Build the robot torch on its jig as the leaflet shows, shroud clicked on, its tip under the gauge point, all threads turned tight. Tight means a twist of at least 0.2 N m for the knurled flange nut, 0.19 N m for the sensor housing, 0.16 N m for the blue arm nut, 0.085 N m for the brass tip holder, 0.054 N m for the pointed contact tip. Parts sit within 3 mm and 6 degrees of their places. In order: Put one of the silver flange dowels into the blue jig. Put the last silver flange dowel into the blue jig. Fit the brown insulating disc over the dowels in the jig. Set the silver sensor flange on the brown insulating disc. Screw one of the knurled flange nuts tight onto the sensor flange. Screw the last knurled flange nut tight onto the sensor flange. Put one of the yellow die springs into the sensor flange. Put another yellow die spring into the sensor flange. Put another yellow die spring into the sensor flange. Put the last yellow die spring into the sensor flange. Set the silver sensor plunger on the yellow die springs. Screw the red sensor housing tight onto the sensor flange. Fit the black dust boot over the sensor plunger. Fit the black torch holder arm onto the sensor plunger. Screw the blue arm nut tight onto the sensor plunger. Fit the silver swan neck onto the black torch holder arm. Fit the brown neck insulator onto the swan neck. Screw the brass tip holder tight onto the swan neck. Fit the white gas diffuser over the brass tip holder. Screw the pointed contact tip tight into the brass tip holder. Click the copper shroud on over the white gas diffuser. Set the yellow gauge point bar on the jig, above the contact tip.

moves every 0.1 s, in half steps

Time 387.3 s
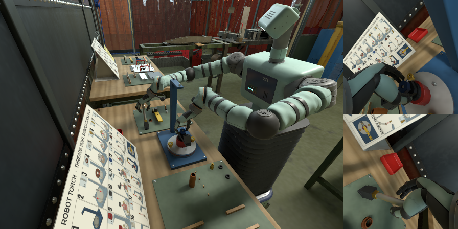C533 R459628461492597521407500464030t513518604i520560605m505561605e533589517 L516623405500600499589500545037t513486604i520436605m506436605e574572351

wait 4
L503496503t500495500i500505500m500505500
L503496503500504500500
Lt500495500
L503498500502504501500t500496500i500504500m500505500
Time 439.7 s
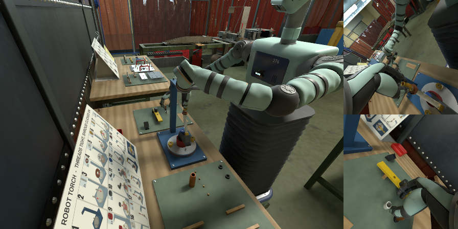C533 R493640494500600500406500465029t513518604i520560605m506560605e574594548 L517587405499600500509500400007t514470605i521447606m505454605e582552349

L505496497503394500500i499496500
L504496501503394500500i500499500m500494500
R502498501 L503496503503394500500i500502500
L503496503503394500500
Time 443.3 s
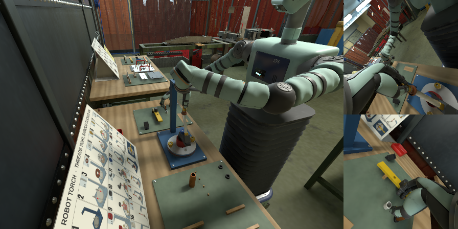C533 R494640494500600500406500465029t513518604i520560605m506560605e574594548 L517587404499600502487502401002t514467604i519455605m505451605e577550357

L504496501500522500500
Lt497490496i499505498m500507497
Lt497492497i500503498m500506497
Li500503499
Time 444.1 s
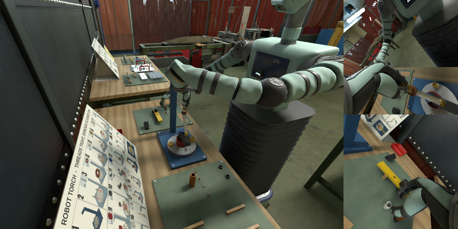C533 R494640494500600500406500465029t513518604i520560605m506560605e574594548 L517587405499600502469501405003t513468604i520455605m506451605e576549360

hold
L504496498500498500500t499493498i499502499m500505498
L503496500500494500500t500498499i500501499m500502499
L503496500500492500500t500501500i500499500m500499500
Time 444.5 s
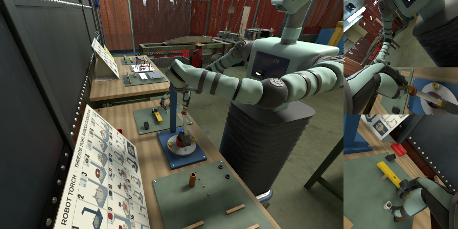C533 R494640494500600500406500465029t513518604i520560605m506560605e574594548 L517587405499600502471501404004t513469604i520455605m506451605e576550359

L504496498500484500500t500501500i500498500m500498500
L504496498500448500500t500501500i500498500m500498500
L504496498500412500500t500502500i500497500m500498500
L505498497503396500500t500505500i500492500m500495500
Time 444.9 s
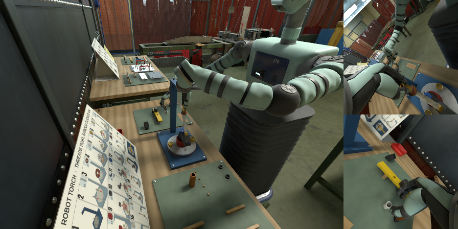C533 R494640494500600500406500465029t513518604i520560605m506560605e574594548 L517586405499600500509500400008t513471604i520453605m506448605e582551349

L504498498503394500500t500505500
L503496500503394500500m500498500
L503496500503394500500
L503498500503394500500
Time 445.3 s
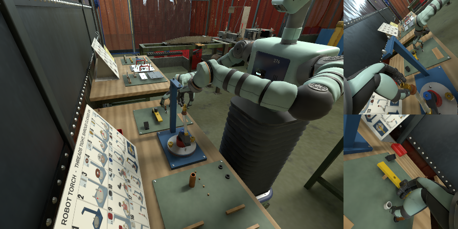C533 R494640494500600500406500465029t513518604i520560605m506560605e574594548 L517587404500600501579501439018t513475604i520446605m506445605e589544339

L502496501503394500500
L502496501500394500500
L503496500500392500500
L503496500500394500500
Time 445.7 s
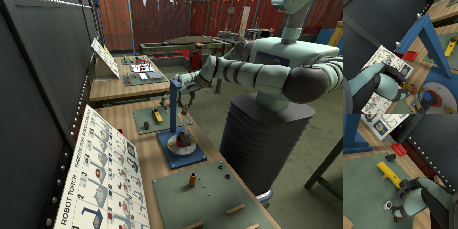C533 R494640494500600500406500465029t513518604i520560605m506560605e574594548 L517587405500600502600500506018t513476604i520446605m506445605e584535346

L501496498498394499500e457446587
L501496498497392497500
L503494500497400497500
L504494501498440499500
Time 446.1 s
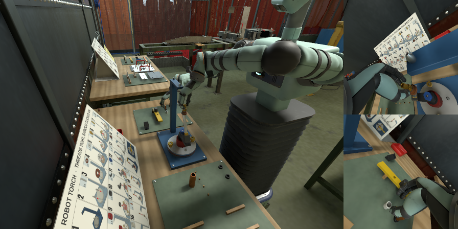C533 R494640494500600500406500465029t513518604i520560605m506560605e574594548 L517587405499600503565499576018t513476604i520446605m506445605e576524365

L504494498497480500500
hold
L504496495500500500500
Lt500497500i500501500m500503500
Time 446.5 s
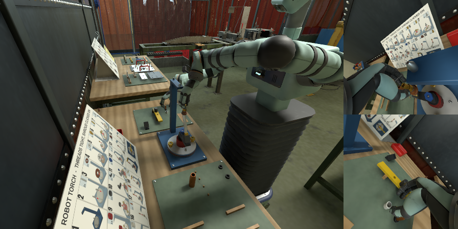C533 R494640494500600500406500465029t513518604i520560605m506560605e574594548 L517586405499600502550499587018t513476604i520446605m506445605e575522368

L503498500500502500500t500495500i500504500m500505500
L502498501500504500500m500505500
L503498500500504500500t500495500i500504500m500505500
L504498498500504500500t500496500i500504500m500505500
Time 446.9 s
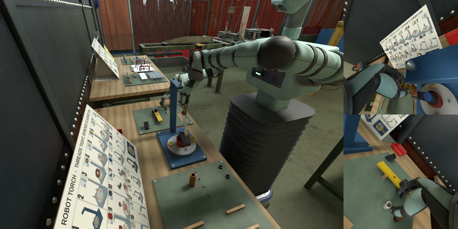C533 R494640494500600500406500465029t513518604i520560605m506560605e574594548 L517587405499600502552499585009t513471604i520449605m506450605e575523368

L504496498500506500500t500496500i500504500m500506500
L504496498500512500500t500501500i500504501m500501500
L503498500500548500500t500494498i499501499m499503498
L503498500500586500500t501488496i499503498m499505497
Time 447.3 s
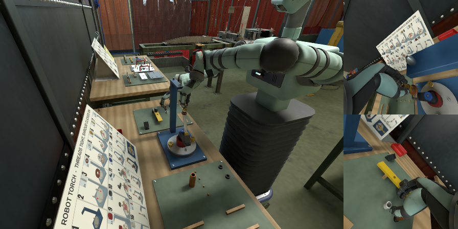C533 R494640494500600500406500465029t513518604i520560605m506560605e574594548 L517586405500600501566499575006t513471605i520452606m506453606e576525363

L503498497500604503500t501483494i498505497m499506497
L504498495500608503500m500506497
L505498497500608503500i499507498m500507497
L503498500500608503500t499487495
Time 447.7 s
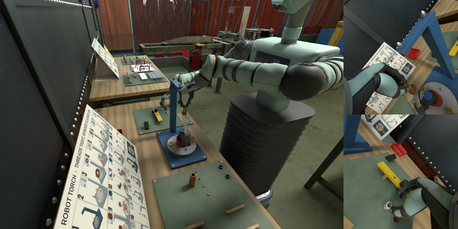C533 R494640494500600500406500465029t513518604i520560605m506560605e574594548 L517587405500600501600500504003t515468604i520451605m505453605e585536344

L501498498500608503500i499508497
L501498498502608501500
L501496498502606501500
L501496498502606501500
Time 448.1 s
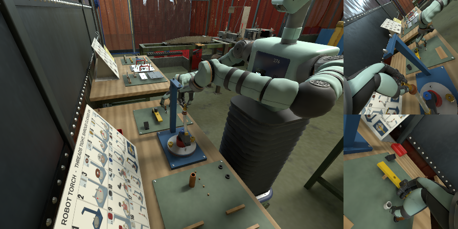C533 R494640494500600500406500465029t513518604i520560605m506560605e574594548 L517587405500600500571500429002t515468604i521451605m505454605e588545339

L501496498502608501500
L502498501502608501500
L503498503502608501500t498487495m500505498
L503496503499600502500
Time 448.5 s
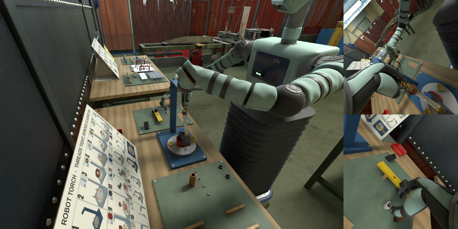C533 R494640494500600500406500465029t513518604i520560605m506560605e574594548 L517587404499600502496502400002t514468604i521451605m505455605e580550352

L503496503499562502500
L504496501500522500500
hold
hold
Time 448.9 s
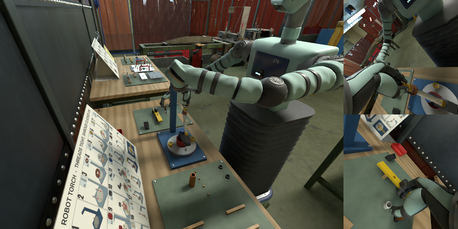C533 R494640494500600500406500465029t513518604i520560605m506560605e574594548 L517586405499600502469502405002t514468604i521451605m505454605e576549360

hold
hold
hold
L504498498500498500500t499493498i499504499m500503499
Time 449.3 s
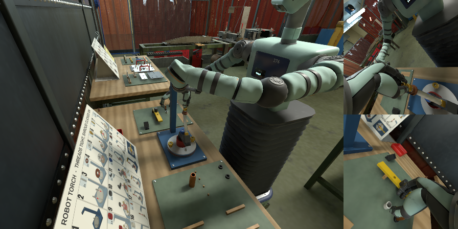C533 R494640494500600500406500465029t513518604i520560605m506560605e574594548 L517586405499600502469502405002t514468604i521451605m505454605e576549360

L504498498500494500500t500499500i500501500m500501500
L504498498500490500500t500501500i500499500m500499500
L504498498500482500500t500501500i500498500m500498500
L503498497500448500500t500502500i500497500m500497500
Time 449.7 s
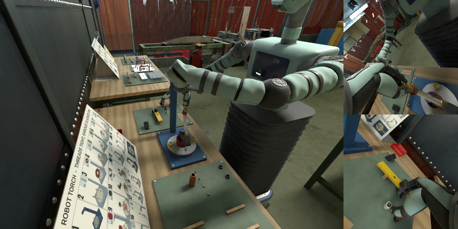C533 R494640494500600500406500465029t513518604i520560605m506560605e574594548 L517586405499600502475501403005t514470605i521451605m505453606e577549357

L504498498501412498500t500502500i500497500m500497500
L505498497501396498500t500506500i500495500m500492500
L504496498503394500500t499505500
L503496500503394500500i499498500m500496500
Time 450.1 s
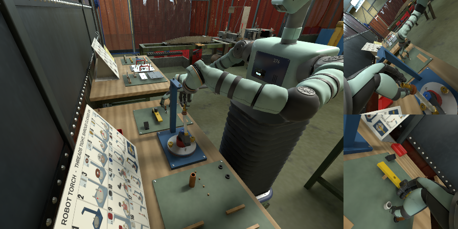C533 R494640494500600500406500465029t513518604i520560605m506560605e574594548 L517587404500600500549500413016t514474605i521445605m505446606e587548342

L503496503503394500500
L503496503503394500500
L503496500502394501500
L503496500500394500500
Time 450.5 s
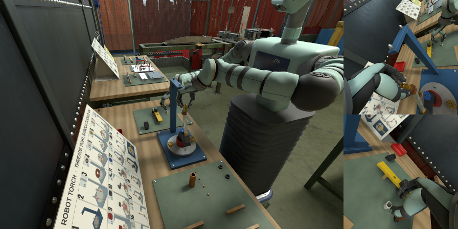C533 R494640494500600500406500465029t513518604i520560605m506560605e574594548 L517587405500600501597500475018t513476605i520445605m505445606e588538341

L502494501500394500500e462448559
L500494500500392500500
L501496498498392499500
L503496500498394499500
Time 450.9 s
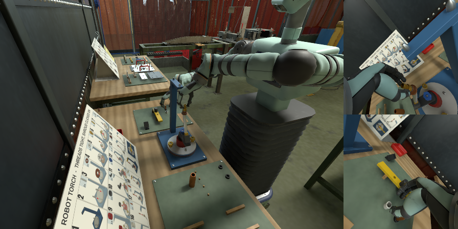C533 R494640494500600500406500465029t513518604i520560605m506560605e574594548 L517587405499600503584499554018t513476605i520445605m505445606e579527355

L503494500498402499500
L504494498498438499500
L504494498
hold
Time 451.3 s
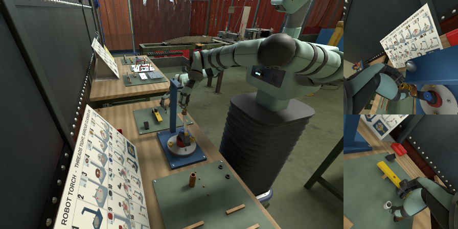C533 R494640494500600500406500465029t513518604i520560605m506560605e574594548 L517587405499600502550499587018t513476605i520445605m505445606e575521368

hold
hold
hold
Lt500493500i500505500m500506500
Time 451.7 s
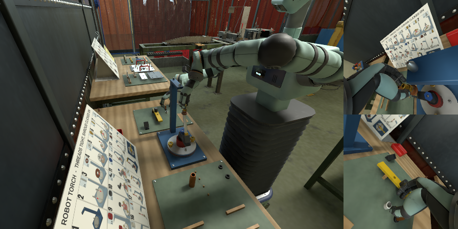C533 R494640494500600500406500465029t513518604i520560605m506560605e574594548 L517586405499600502550499586018t513476605i520445605m505445606e575521369

L503498500500504500500
Li500505500m500506500
L503496497499504502500t500494500i500505500m500506500
L503496497499506502500t500499500i500505500m500502500
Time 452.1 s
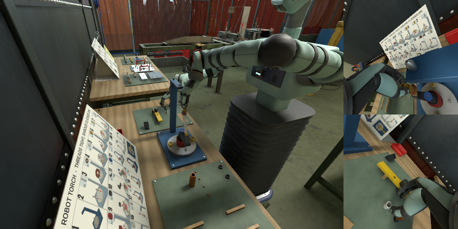C533 R494640494500600500406500465029t513518604i520560605m506560605e574594548 L517586405499600501553499585007t513470605i520450606m506451606e575521368

L504498498500512500500t500498499i500503500m500502499
L503498500500548500500t500491497i499502499m500504498
L503498500500586500500t501485495i499504498m499506497
L505498497502604501500t501483494i498506497m499507496
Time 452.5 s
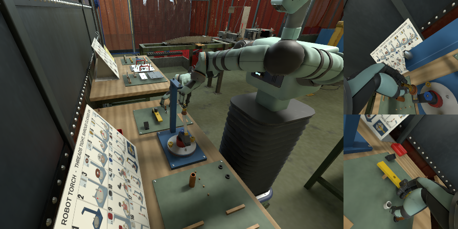C533 R494640494500600500406500465029t513518604i520560605m506560605e574594548 L517587405500600501573499568005t513469605i520452606m506453606e578526358

L504498495500608503500i498508497m499508496
L503498497500608503500
L503498500500608503500
L503498500500608503500m500506497
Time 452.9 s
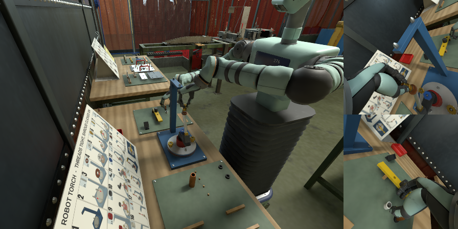C533 R494640494500600500406500465029t513518604i520560605m506560605e574594548 L517587405500600501599500483003t515467604i520451606m505454605e587537342

L501498498500608503500
L501498498502606501500t498486494
L501498498502608501500
L501498498502608501500
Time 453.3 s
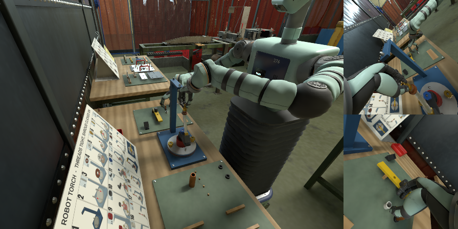C533 R494640494500600500406500465029t513518604i520560605m506560605e574594548 L517587404499600500555501416002t515467604i520451606m505454605e587546341

L502498501502608501500t497487495
L503496503500608500500
L503496503500600500500
L503496503502562501500
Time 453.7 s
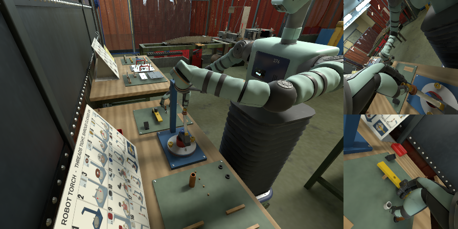C533 R494640494500600500406500465029t513518604i520560605m506560605e574594548 L517587404499600501487501401002t514467604i520451606m505454605e577549357

L504496501499522502500
Lt496489496i499508497m500503499
Lt496491496i499507497m501502499
hold
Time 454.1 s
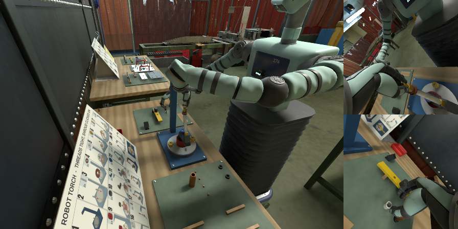C533 R494640494500600500406500465029t513518604i520560605m506560605e574594548 L517586405499600501469501405003t513468604i520451605m505454605e576548360

Li499506498
hold
L504498498500498500500t499495498i499503499m500502499
L504498498500496500500t501500500i499500500m500501500
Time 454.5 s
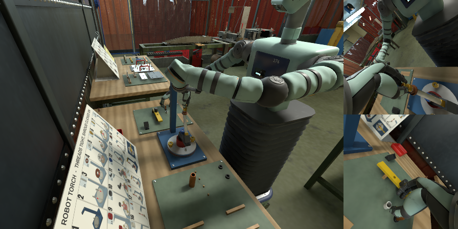C533 R494640494500600500406500465029t513518604i520560605m506560605e574594548 L517587405499600501470501405004t512468604i520452605m506453605e576548359

L504498498500494500500t501501500i500499500m500499500
L504498498500490500500t500501500i500498500m500498500
L504498498501466498500t500502500i500498500m500497500
L504498498501428498500t500503500i500497500m500497500
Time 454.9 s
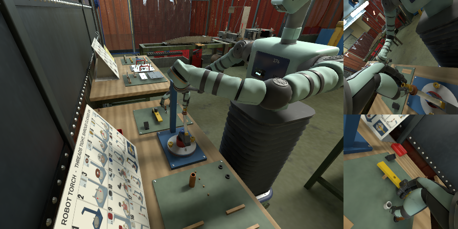C533 R494640494500600500406500465029t513518604i520560605m506560605e574594548 L517587405499600501478501403007t513471604i520450605m506452605e578549356

L504496498501402498500t500506500i500495500m500493500
L505496497503394500500i500497500m500495500
L504496498502394501500t500503500
L504496501503394500500e524462468
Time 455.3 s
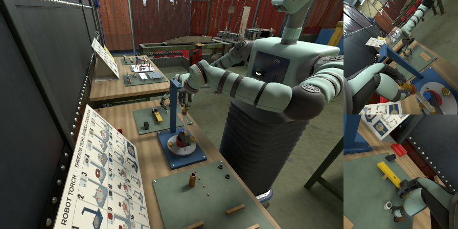C533 R494640494500600500406500465029t513518604i520560605m506560605e574594548 L517587404500600500549500413017t513476604i520446605m506446605e587546341

L503496503503394500500
L502496501503394500500
L502496501502394501500
L502496501500394500500
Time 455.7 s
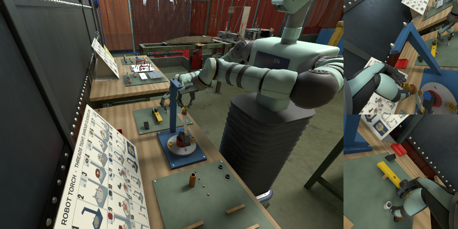C533 R494640494500600500406500465029t513518604i520560605m506560605e574594548 L517587405500600502599500485018t513476604i520446605m506445605e587536342

L503496500500394500500
L501496498500392500500
L503496500498392499500
L503494500497394497500
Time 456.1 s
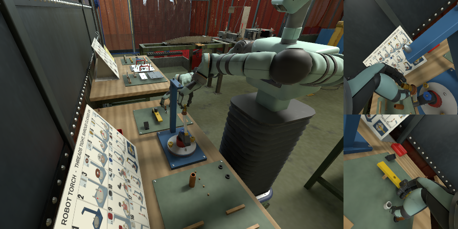C533 R494640494500600500406500465029t513518604i520560605m506560605e574594548 L517587405499600503584499554018t513476604i520446605m506445605e578527358

L503494500498418499500
L503494500497460500500
hold
hold
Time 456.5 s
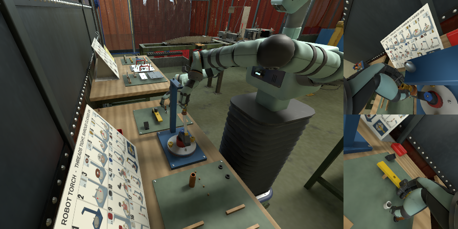C533 R494640494500600500406500465029t513518604i520560605m506560605e574594548 L517587405499600501550499587018t513476604i520446605m506445605e575522368

hold
hold
L503496500500502500500t500497500i500503500m500503500
L503498500500504500500t500495500i500505500m500505500
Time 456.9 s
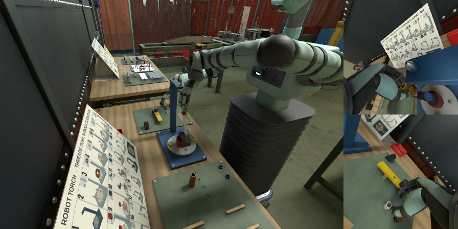C533 R494640494500600500406500465029t513518604i520560605m506560605e574594548 L517586405499600501550500586017t513476604i520446605m506446605e575522368

L504498498500504500500i500505500
L504496498500504500500t500496500i500506500m500505500
L504496498500506500500t500496500i500506500m500505500
L503498497502512501500t500496500i500506500m500505500
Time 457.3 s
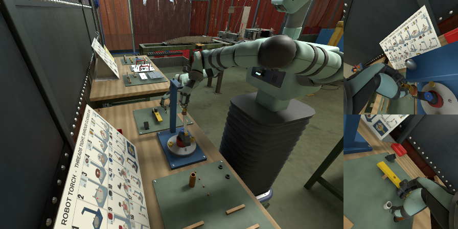C533 R494640494500600500406500465029t513518604i520560605m506560605e574594548 L517586405499600501554500584007t513472605i520452606m506452605e575522367

L501498498502548501500t500501500i500501499m500505500
L503498500500588500500t500494498i499504498m500502499
L505500497499604502500t501487495i498506497m499503497
L504498495500606503500t501482494i498509497m499504497
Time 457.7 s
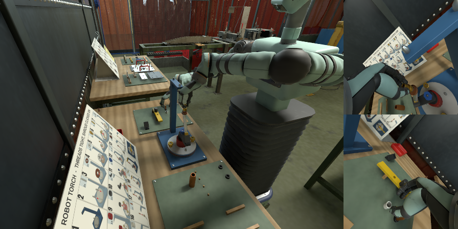C533 R494640494500600500406500465029t513518604i520560605m506560605e574594548 L517587405500600501585499552005t513472605i520453605m506455605e580530353

L504498498500608503500t501484494
L503498500500608503500t501486495
L501498498500608503500i497510496
L501498498500608503500
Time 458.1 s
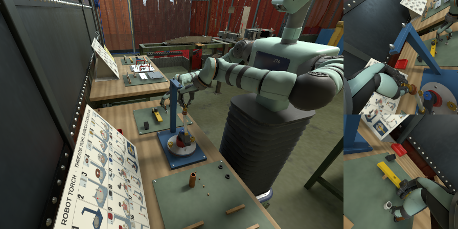C533 R494640494500600500406500465029t513518604i520560605m506560605e574594548 L517587405500600501593500464002t513469604i521453606m505455604e588540340

L501498498500608503500
L501498498502608501500
L501496498502608501500
L503496500502608501500
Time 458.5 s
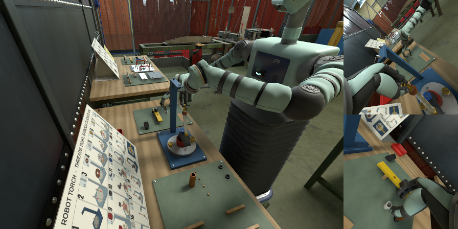C533 R494640494500600500406500465029t513518604i520560605m506560605e574594548 L517587404499600501546501411002t513469604i520453606m505455604e585548343

L502498501500608500500
L503498503499602502500
L503496503499562502500
L504496501500522500500t499487495
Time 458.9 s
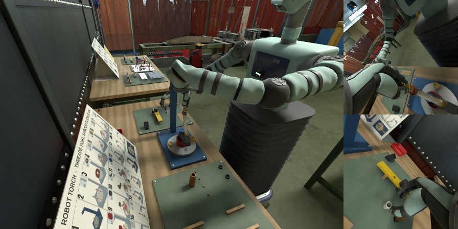C533 R493640494500600500406500465029t513518604i520560605m506560605e574594548 L517587405499600502471501404002t514469604i520453606m505455604e576549359

hold
hold
hold
hold
